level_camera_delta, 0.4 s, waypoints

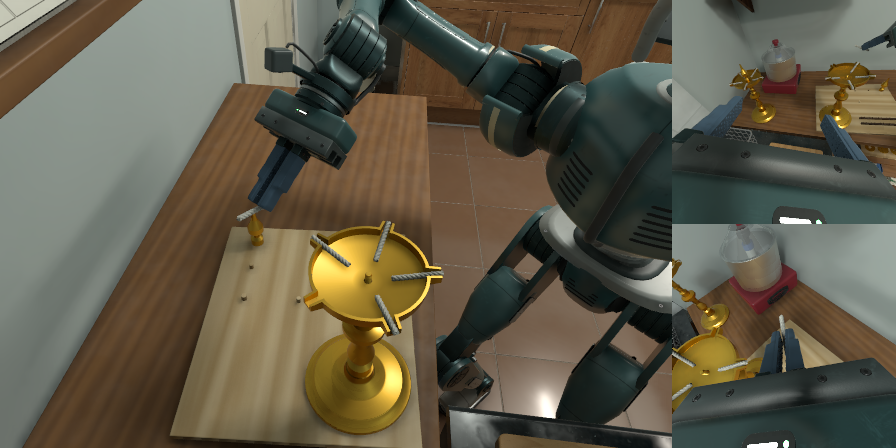R -81 360 407, -51 60 -62, -78 -2 63, 6. L 335 248 147, -91 37 -16, -2 37 93, 110. Base. Camera 667, 1 70 71, 100 -1 0

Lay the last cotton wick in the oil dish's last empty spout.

R562482424496525503500 L500500500500500500500 B500500500
